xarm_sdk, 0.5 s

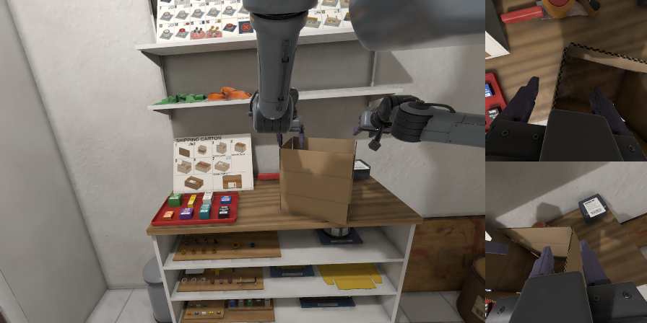R 505 -76 337, 86 0 -50, -9 -98 -17, 43. L 636 162 267, 26 -11 -96, -36 -93 1, 81. Base. Camera -328 284 545, 94 9 -34, 7 -100 -7
right.set_servo_cartesian([504.7, -75.8, 336.7, -161.3, -58.0, -21.5])
right.set_gripper_position(389)
left.set_servo_cartesian([636.5, 162.0, 267.2, 179.3, -16.2, -20.7])
left.set_gripper_position(733)
base.move(0.0, 0.0, 0.0)

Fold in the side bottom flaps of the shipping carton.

right.set_servo_cartesian([491.0, -112.6, 322.6, -206.2, -58.4, 37.9])
right.set_gripper_position(165)
left.set_servo_cartesian([642.0, 151.0, 270.7, 178.6, -18.8, -19.6])
left.set_gripper_position(814)
